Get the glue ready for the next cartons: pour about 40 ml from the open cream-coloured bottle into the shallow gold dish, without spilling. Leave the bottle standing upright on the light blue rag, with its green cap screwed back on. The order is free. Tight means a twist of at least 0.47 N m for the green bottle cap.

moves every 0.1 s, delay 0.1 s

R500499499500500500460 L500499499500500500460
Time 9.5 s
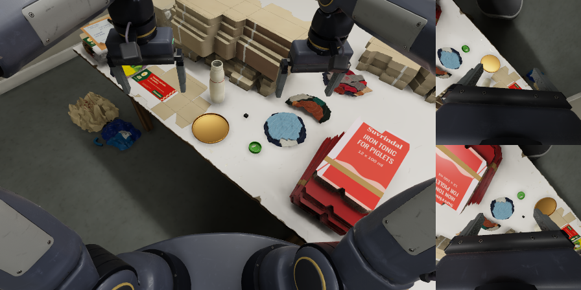C557 R551604352500600500400500496110e575536278 L466594344500600500400500496110e431534274

R501500500500500501500 L504503500500498500500
R502501501500500503500 L511509501500495500500
R505502502500500507500 L522518504500491500500
R508503504500500511500 L532526506500487500500
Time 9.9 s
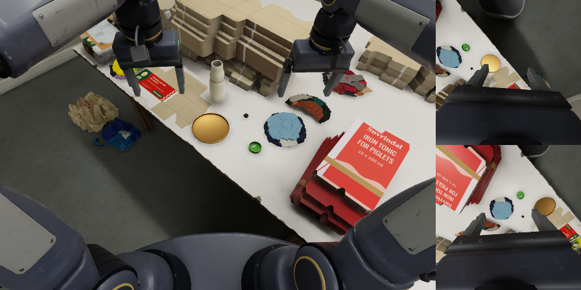C557 R552605353497600500400497496094e576537278 L469597345500600500400500491079e432534275

R510505506499500515500 L538532508500485500500
R512506508499500517500 L541535509501483500500
R514506509500500518500 L541535509501483500500
R514505508500500519500 L542536508500483499500
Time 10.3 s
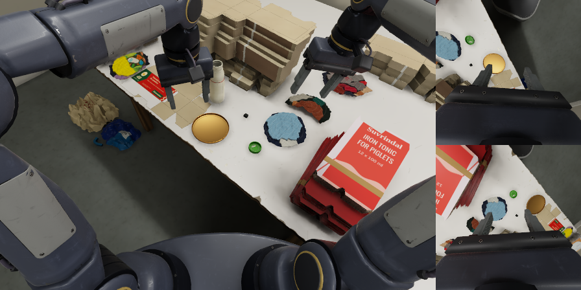C557 R557607356472596499404472496070e580539280 L487612349499600500406499466070e444537286

R513505508499500519500 L542535509500483499500
R513505508499500519500 L541534509501483500500
R514504509500500519500 L541534509501483500500
R514504508500500519500 L542535508501482499500
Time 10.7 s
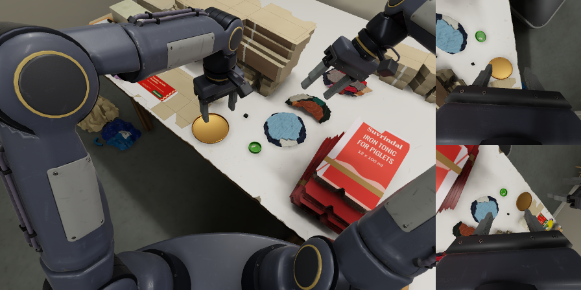C557 R562609360449586498414449496070e583542284 L503625353499600500416499446070e454541294

R514504508499500519500 L542536509500482499500
R513503508499500519500 L541535509500483499500
R513503508499500518500 L541537509501483500500
R512503507500500516500 L539538508501484500500
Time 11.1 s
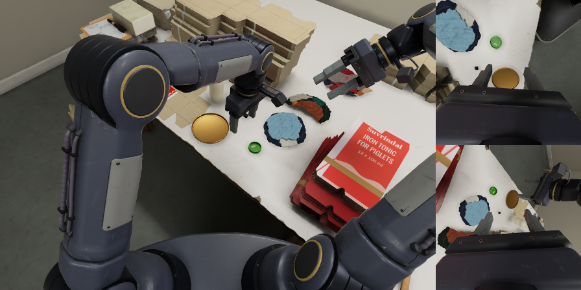C557 R568611364428569497431427497070e590549291 L520641357500600499432499426070e471550302

R509501505500500512500 L531541506501487499500
R505500503500501508500 L520545504500492499500
R501499501 L509540502500496499500
R499500499500500501500 L502532500
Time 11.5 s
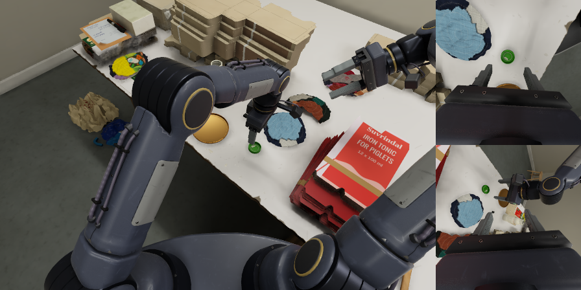C557 R572612366418556497444417498070e596556296 L532659360500600499445499416070e484562308

R499499499 L499518499
L499507499501500500500
hold
hold
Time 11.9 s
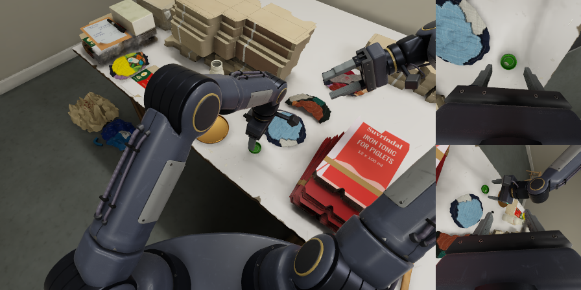C557 R572612366417556497444417497070e596557296 L532666360500600500446500416070e487567310

hold
hold
hold
R497498498 L498498498
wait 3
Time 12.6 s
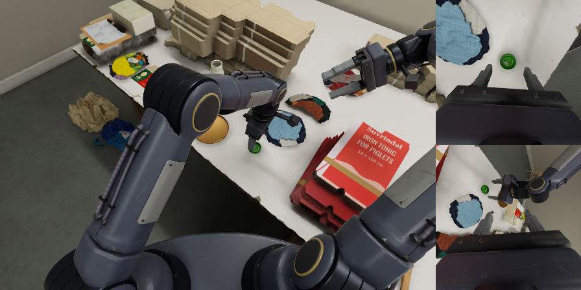C557 R572612366417556497444417497070e596556296 L532666360500600500446500416070e487566310

L500507500500500500493
L500514500
L499521500
L499522499500500500497
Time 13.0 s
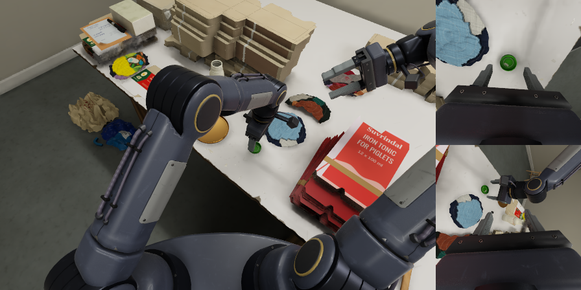C557 R572612366417556497444417498070e596557296 L532669360500600500446500416063e487568311

L499521499
L500517499
L500509500
hold
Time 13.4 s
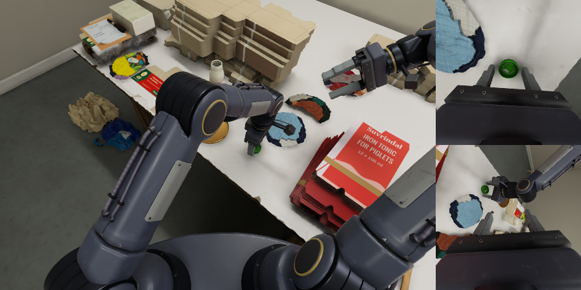C557 R572612366417556497444417498070e596556296 L532678360500600500446500416060e489573313

hold
L499499499500500499493
hold
L499499499500500500500
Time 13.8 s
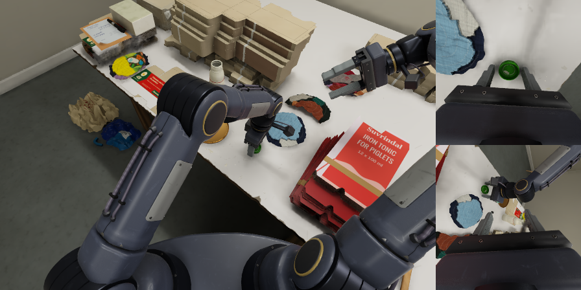C557 R572612366417556497444417498070e596556296 L532678360500600500446500416060e489573313

hold
hold
hold
hold
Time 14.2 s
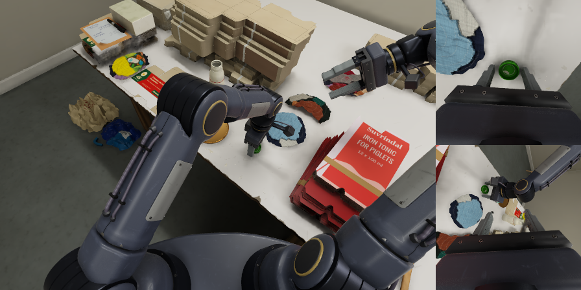C557 R572612366417556497444417498070e596556296 L532678360500600500446500416059e489573313

L499500499500500500493
hold
L499499499500500500493
hold
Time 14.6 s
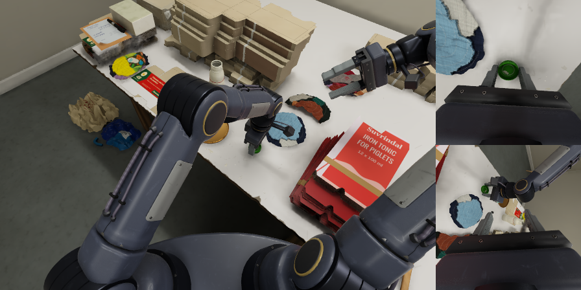C557 R572612366417556497444417498070e596557296 L532679360500600500446500416045e489573313

hold
hold
L499499499500500500493
L499499499500500500504
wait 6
L500490499
L499478499500500499500
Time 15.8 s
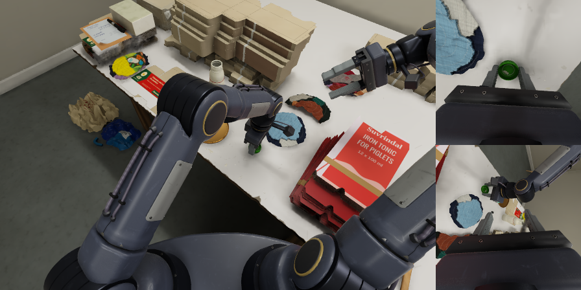C557 R572612366417556497444417498070e596556296 L532678360500600500446499416044e489573313

L498465500499499496500
L495459500498497492500
L493462501497496487500
L492469501495495483500
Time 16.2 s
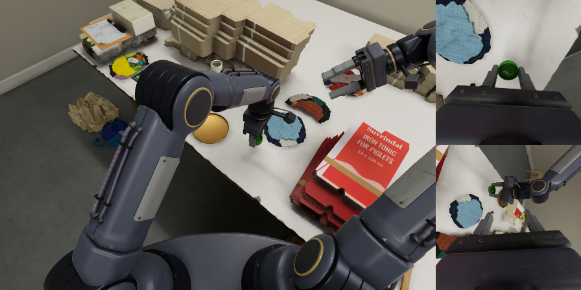C557 R572612366417556497444417498070e596557296 L531664360508600498448503414044e484566311

L491473502495495481500
L491476502495494481500
L492478501495494482500
L491478502495495482500
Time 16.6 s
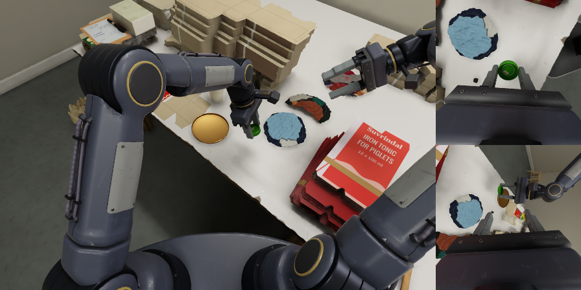C557 R572612366417556497444417498070e596557296 L528652361537593493458510410044e462558314

L491479502495495482500
L490479502495494481500e457504507
L490478502495494481500e458506505
R498499499 L490478503495495482500e461508504
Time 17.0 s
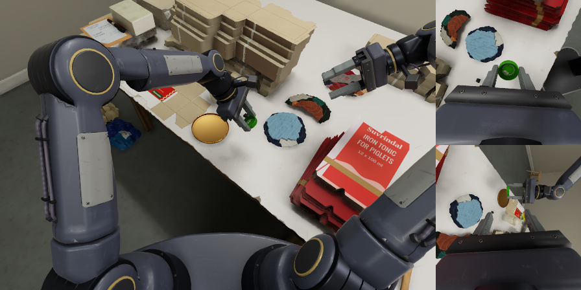C557 R572612366417556497444417498070e596557296 L525645363558581491467513406044e449558315

R494499499500500503500 L491478502495495482500
R487499500500500506500 L490478502495495481500
R477500501499500510500 L489477503495494481500
R469499502499500513500 L489477503495494482500
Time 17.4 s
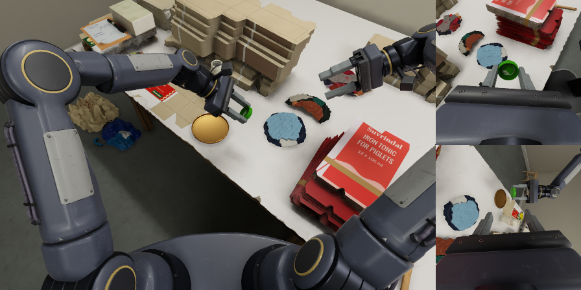C557 R568612366414551497449414498070e596557296 L521636364578562491478513403044e433561316

R463499502499500517500 L489477503495495482500
R461498503500500518500 L490477503495495482500
R461499503500500518500 L489477503495495481500
R460498503499500518500 L488477503495495481500
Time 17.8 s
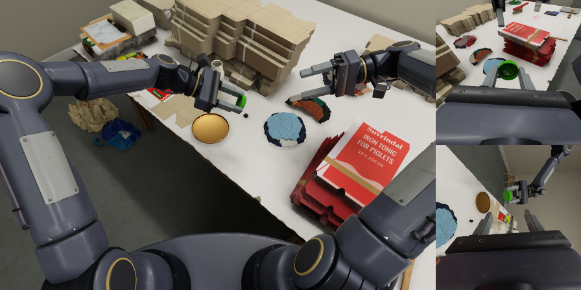C557 R553612368404529496471404499070e598560299 L517626366592539494490510401044e420566315

R457498502499500518500 L488478503495495482500
R453499502499500517500 L488478503495494482500
R453499501500501512500 L489479503495495483500
R455499499500501507500 L490482502496496486500
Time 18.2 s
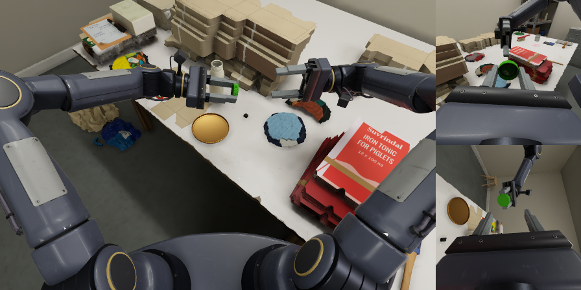C557 R534612369400504495496400500070e599566305 L512617368599513500500504400044e409573314

R464499498500500503500 L493486501497497490500
R475499498 L495491501499498494500
R487499498 L498496500499499496500
hold
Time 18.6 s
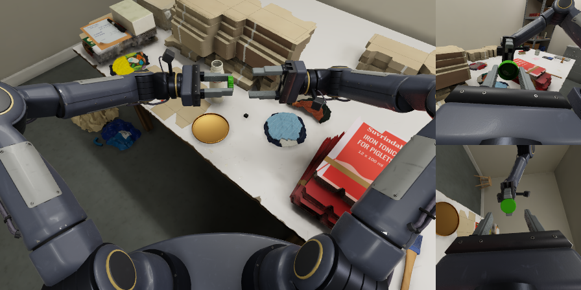C557 R521611369400500496500400500070e596567308 L509612369600500504504500400044e404578313

L501499499500500500500
hold
hold
hold
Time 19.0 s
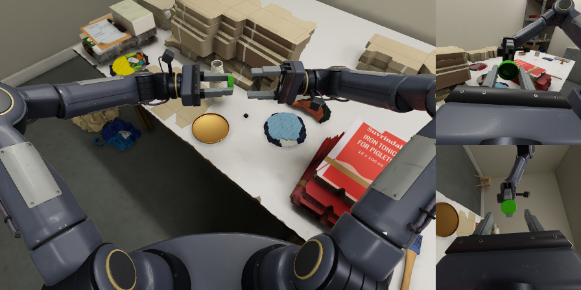C557 R521611369400500496500400500070e596567308 L509612369600500504504500400044e404578313

L500500498
R501499499
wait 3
R491500499500500500493
R483500499
